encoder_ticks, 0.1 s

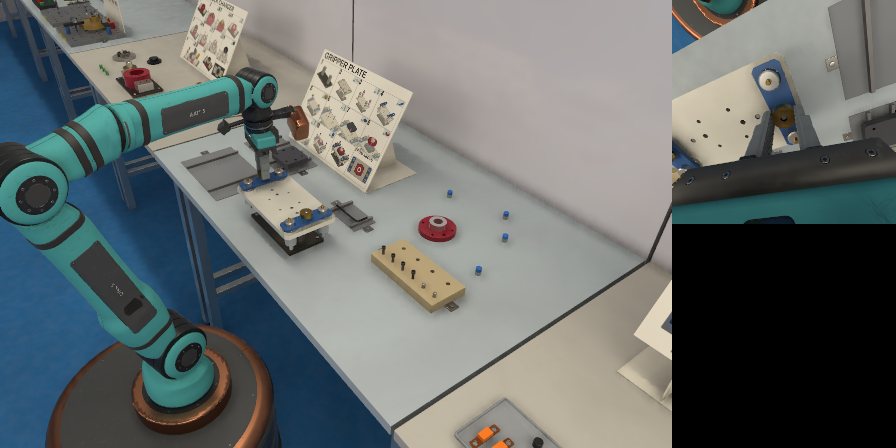R joints -29 -23 118 0 84 26, 379 179 971, 0 0 -100, -6 100 0, 27. Base. Camera 110 -1021 1700, 29 75 -59, 93 -37 -1
1714,1791,3395,2049,3005,2342,27,0,0,2048

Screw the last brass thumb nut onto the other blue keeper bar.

1714,1792,3395,2050,3005,2783,1,0,0,2048
